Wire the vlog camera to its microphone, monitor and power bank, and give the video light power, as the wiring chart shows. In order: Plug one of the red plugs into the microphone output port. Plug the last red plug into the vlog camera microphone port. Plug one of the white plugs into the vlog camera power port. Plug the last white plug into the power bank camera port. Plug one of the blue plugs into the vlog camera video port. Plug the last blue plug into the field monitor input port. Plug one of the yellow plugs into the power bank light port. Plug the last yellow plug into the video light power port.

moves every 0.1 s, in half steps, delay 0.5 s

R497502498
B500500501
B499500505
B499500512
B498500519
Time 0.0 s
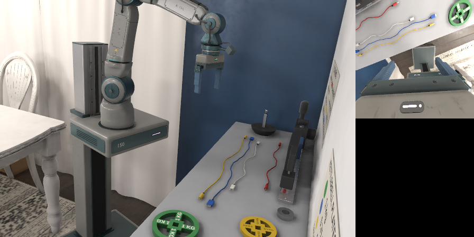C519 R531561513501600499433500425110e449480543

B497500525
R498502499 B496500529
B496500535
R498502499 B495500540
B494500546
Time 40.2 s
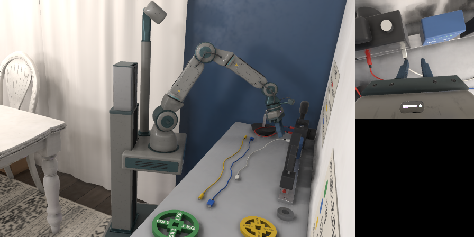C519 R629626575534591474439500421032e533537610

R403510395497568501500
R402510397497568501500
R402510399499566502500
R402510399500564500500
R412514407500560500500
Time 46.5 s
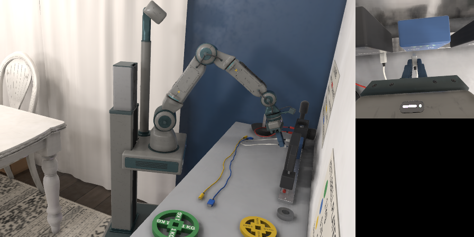C519 R632634564539590482457500410013e537539600

R520500491
R521500489
hold
hold
R506500499
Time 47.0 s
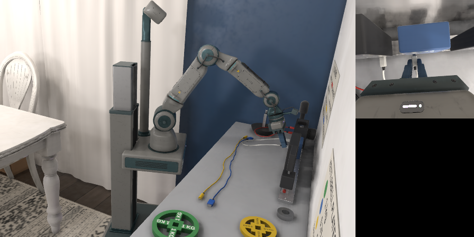C519 R634634563538591482457500409013e539541600

R496500502
R493500503
hold
hold
R498498499502500501513
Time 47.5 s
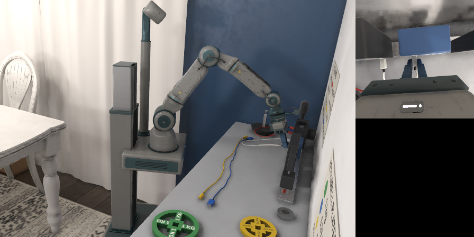C519 R635634563537591482457500409013e540541599

R501498498
hold
hold
hold
hold
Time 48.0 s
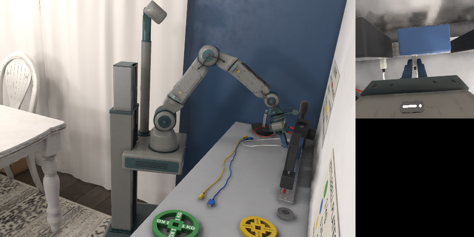C519 R635634563539590482458500409013e539540599

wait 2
R490486505
R474470515500498500512
R454460540500484500500
R436466566499468502500
R427484591500448500500
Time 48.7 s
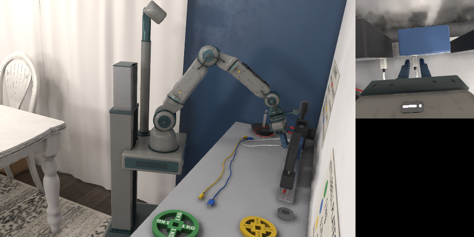C519 R635634563539591482458500409026e539541599

R424504608500434500500
R422516614502428501500
R421518616502428501500
R426520607502434501500
R438524593502442501500
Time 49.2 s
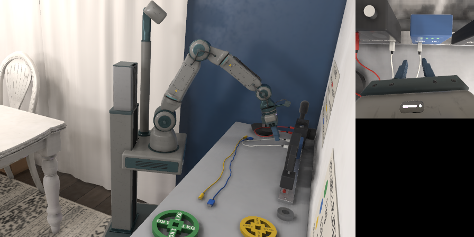C519 R622627575542590490478500402038e523533600

R457526565502458501500
R474524538502474501500
R488516516
hold
hold
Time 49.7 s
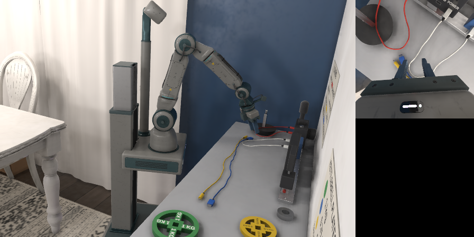C519 R602633605539591517540500408038e509529600

R500500500500500500500
hold
R500500500
R504502500500500500489
R516512508500496500500
R528524515500494500500
R533534518500492500500
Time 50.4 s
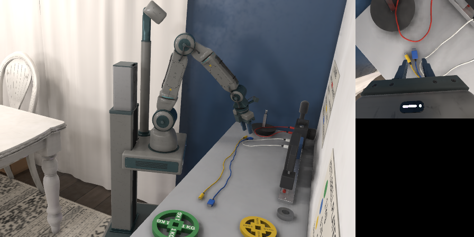C519 R600636608538591520547500412038e509529600

R529536513500494500500
R511532505500496500500
R497526498
R492516495
R493512496
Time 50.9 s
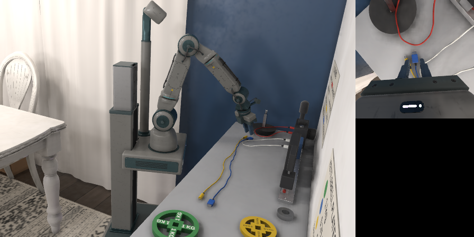C519 R605640611537591521550500413027e516530599

R496510500
R498506499
R498506499
R498506499
hold
